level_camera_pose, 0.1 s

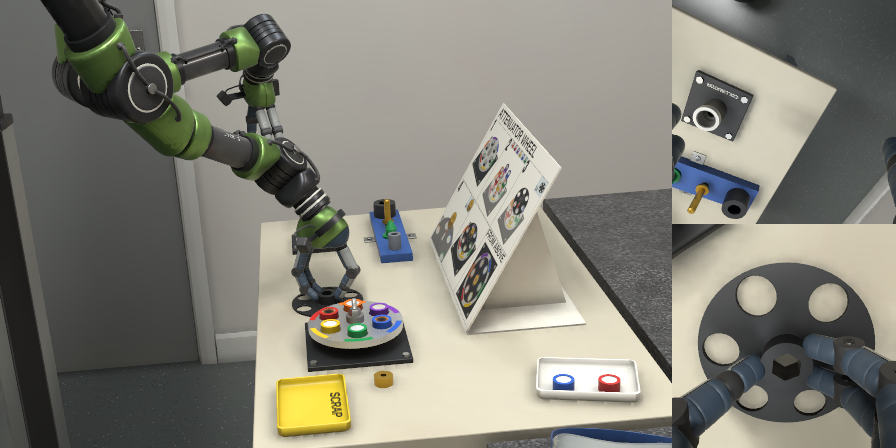R -64 722 1650, 0 100 0, -94 0 33, 24, tips 0 -21 145, 12 21 146, -12 21 146. L -182 558 2004, 0 100 0, -40 0 92, 126, tips 0 75 145, 12 -74 147, -12 -74 147. Base. Camera 743, -2 34 94, 100 7 0
R484681663500600500406500533024t500500500i500500500m500500500 L454639751500600500460500592126t500500500i500500500m500500500 B500500500

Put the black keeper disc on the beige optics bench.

R484680662501600500406501533027t500498500i500502500m500502500
